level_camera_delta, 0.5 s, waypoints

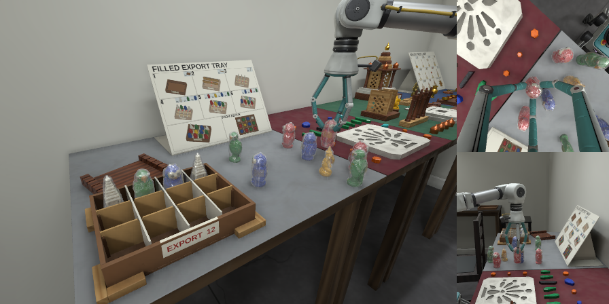R 307 221 678, 0 100 0, -76 0 -65, 33, tips 0 -22 199, 21 12 199, -20 12 199. Base. Camera 320, 0 41 91, 100 1 0

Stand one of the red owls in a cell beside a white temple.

R409427436500496500485t500510498i486492495m514493495 B500500500
